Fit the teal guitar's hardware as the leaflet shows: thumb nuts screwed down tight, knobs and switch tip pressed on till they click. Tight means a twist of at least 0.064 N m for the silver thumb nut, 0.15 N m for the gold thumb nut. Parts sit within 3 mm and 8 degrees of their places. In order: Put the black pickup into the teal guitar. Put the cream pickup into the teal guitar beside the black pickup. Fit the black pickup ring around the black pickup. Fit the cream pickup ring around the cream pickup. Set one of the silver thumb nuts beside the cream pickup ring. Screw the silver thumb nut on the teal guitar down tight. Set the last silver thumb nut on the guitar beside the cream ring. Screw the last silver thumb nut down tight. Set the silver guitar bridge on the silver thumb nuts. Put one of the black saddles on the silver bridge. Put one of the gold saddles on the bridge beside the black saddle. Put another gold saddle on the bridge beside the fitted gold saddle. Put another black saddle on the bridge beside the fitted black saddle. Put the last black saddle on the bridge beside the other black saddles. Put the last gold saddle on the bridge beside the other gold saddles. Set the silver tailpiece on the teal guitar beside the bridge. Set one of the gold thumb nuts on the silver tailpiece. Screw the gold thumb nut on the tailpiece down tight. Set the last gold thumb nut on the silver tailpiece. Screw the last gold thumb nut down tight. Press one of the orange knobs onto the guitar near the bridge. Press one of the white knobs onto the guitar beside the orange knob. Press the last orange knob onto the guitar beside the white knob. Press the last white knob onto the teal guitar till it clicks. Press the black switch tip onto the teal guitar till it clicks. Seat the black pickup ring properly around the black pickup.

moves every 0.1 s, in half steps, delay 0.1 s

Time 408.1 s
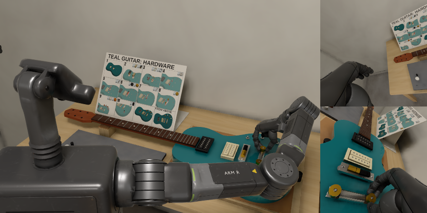C531 R591688485500600500427500568011t512533624i525559625m506560624r490541557l479540552e572650407 L370591478501600501500501400096t515512623i521394624m504394625r487393622l472396602e320601431

Rr500501499l500501499
Rr500502499
R498496501500508500500
R498496501499528498500
R498496501499546498500
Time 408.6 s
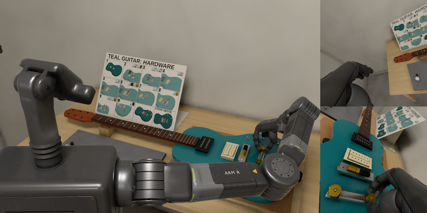C531 R592688485500600500428500569011t512533624i525558625m506559624r490543556l478542551e573649406 L370592478501600501500501400096t515512623i521394624m504394625r487393622l472396602e320601431

R496496502502556499500t510526489i495486494
R498496501503548501500
R498496501501530502500
Rt513526489
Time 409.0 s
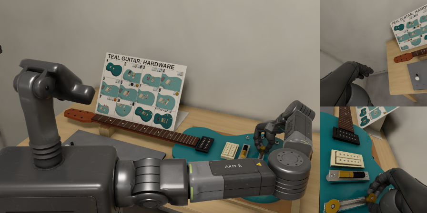C531 R591688485500600500455500589010t510534623i524558625m505560624r490543556l478542551e574635395 L369591478501600501500501400096t515512623i521394624m504394625r487393622l472396602e320601431

hold
hold
Rt512523491i497488495m500490495
Rt505510497i499495498m500496498
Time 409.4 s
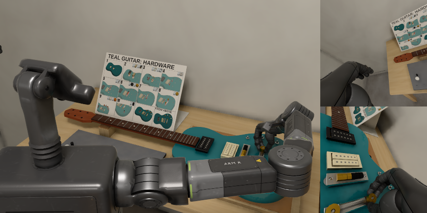C531 R591688485499600500459500591011t511533624i524558625m505560624r490543556l478542551e574633394 L370592478501600501500501400096t515512623i521394624m504394625r487393622l472396602e320601431

Rt499500500i500501500m500501500
Rt500499500
Rt500499500i500502500m500502500
Rt501499500i500502500m500502500
Rt501496500i500504500m500505500
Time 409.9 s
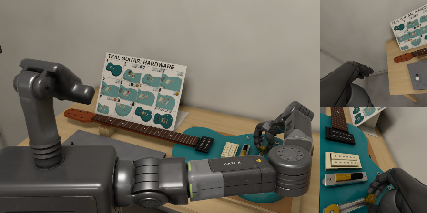C531 R591687485499600500459500591016t510530624i524561625m505562624r490543556l478542551e574633394 L369592478501600501500501400096t515512623i521394624m504394625r487393622l472396602e320601431

Rt503493500i499508500m500506501r500499502l500499501
Rt504495500m501505501r500498506l501498505
Rr500499504l500498504
Rt502500500i500501500r500499506
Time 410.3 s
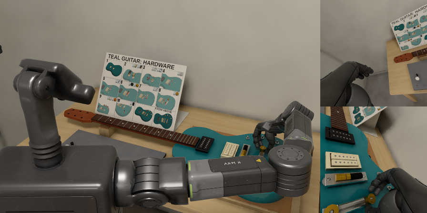C531 R591687485500600500459500591029t513524624i524568625m506568625r490541560l479540554e574633394 L369592478501600501500501400096t515512623i521394624m504394625r487393622l472396602e320601431

R497494499r500499505l501499503
R497490499l501499503
R498484501
R498480501r500500501l500500502
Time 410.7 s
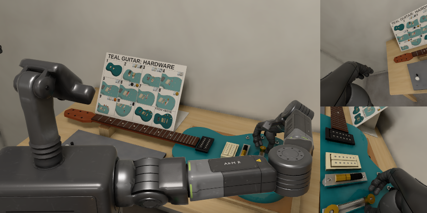C531 R591686485500600500459500591029t514524624i524569625m506568625r490540565l479538557e574633394 L370592478501600501500501400096t515512623i521394624m504394625r487393622l472396602e320601431

R497474499
R499472498
R499478498
hold
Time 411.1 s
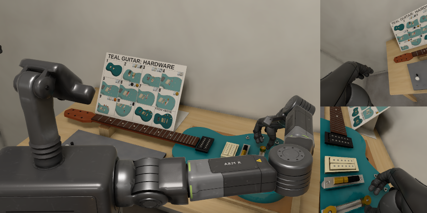C531 R591682485500600500459500591029t515524624i524569625m506568625r490540566l479538559e574632394 L370592478501600501500501400096t515512623i521394624m504394625r487393622l472396602e320601431

hold
hold
hold
Re501512497
hold
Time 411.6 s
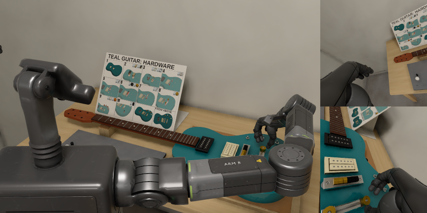C531 R591681485500600500459500591029t515524624i524569625m506568625r490540566l479538559e574632394 L370592478501600501500501400096t515512623i521394624m504394625r487393622l472396602e320601431

Re503518501
R497500499499500498500
R496498502
Re503506501
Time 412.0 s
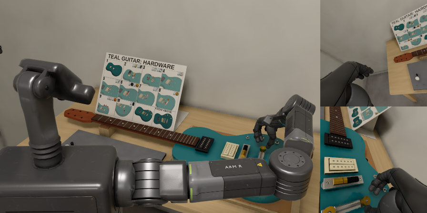C531 R591681485500600500459500591029t515525624i524569625m506568625r490540566l479538559e574635394 L369592478501600501500501400096t515512623i521394624m504394625r487393622l472396602e320601431

Le500496496
hold
Re500508500 Le498494496
hold
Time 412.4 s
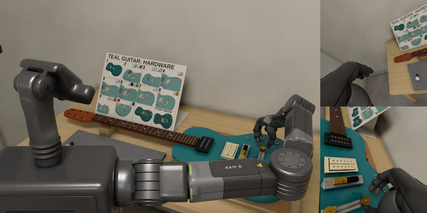C531 R591682485500600500459500591029t515525624i524569625m506568625r490540566l479538559e574636394 L370591478501600501500501400096t515512623i521394624m504394625r487393622l472396602e320600430

hold
hold
hold
Re501504502
hold
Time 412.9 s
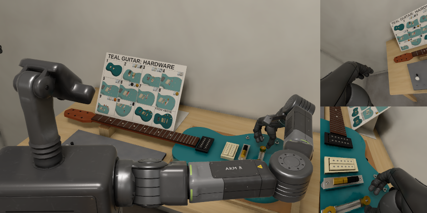C531 R591682485500600500459500591029t515525624i524569625m506568625r490540566l479538559e574637394 L370592478501600501500501400096t515512623i521394624m504394625r487393622l472396602e320600430

hold
Re503500501
Re501500502
Re501500502
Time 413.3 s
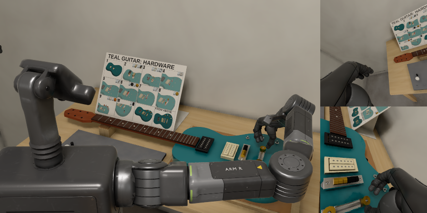C531 R591682485500600500459500591029t515525624i524569625m506568625r490540566l479538559e575637394 L369592478501600501500501400096t515512623i521394624m504394625r487393622l472396602e320601430

Re501500502
Re501500502
Re501500502
Re501500502
Re501502502
Re501502502
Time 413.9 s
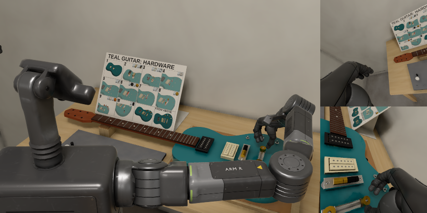C531 R591682485500600500459500591029t515525624i524569625m506568625r490540566l479538559e574637394 L370592478501600501500501400096t515512623i521394624m504394625r487393622l472396602e320601430

Re501500502
Re503498501
Re501500502
Re501500502
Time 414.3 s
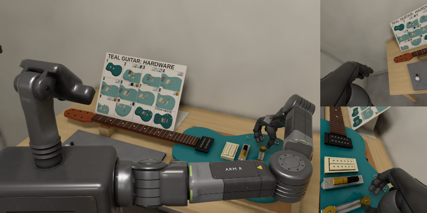C531 R591681485500600500459500591029t515525624i524569625m506568625r490540566l479538559e575637394 L370591478501600501500501400096t515512623i521394624m504394625r487393622l472396602e320601430

Re501500502
hold
hold
R477492498
R454488496t500497500i500503500m500504500
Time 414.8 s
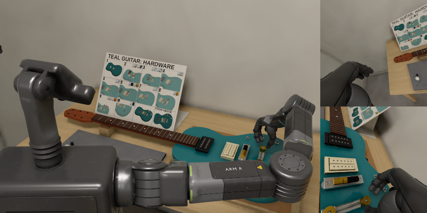C531 R591682485500600500459500591029t515524624i524569625m506568625r490540566l479538559e574637394 L370592478501600501500501400096t515512623i521394624m504394625r487393622l472396602e320601430

R425490492500496500500
R406494490500492500500i500503500
R393498490500488500500
R390498489500488500500
